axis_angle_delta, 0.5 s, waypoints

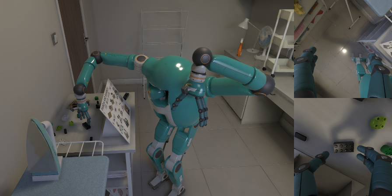R 490 -347 809, 0 0 -100, -1 -100 0, 70, tips 0 -44 145, 12 43 146, -12 43 146. L 359 379 1152, 22 0 -97, 0 -100 0, 126, tips 0 75 145, 12 -74 147, -12 -74 147. Base. Camera 939 771 1618, -59 -64 -49, -74 68 -1

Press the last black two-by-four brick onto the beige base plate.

right position: 0.0 -0.4 -2.9; rotation: 0.09 -0.30 -0.95 0.1; gripper: 7.4; thumb: 0.0 -0.3 0.0; index: 0.0 0.2 0.0; middle: 0.0 0.2 0.0
left position: 0.0 0.0 0.0; rotation: -0.18 0.96 -0.21 0.3
base: 0.0 0.0 0.0
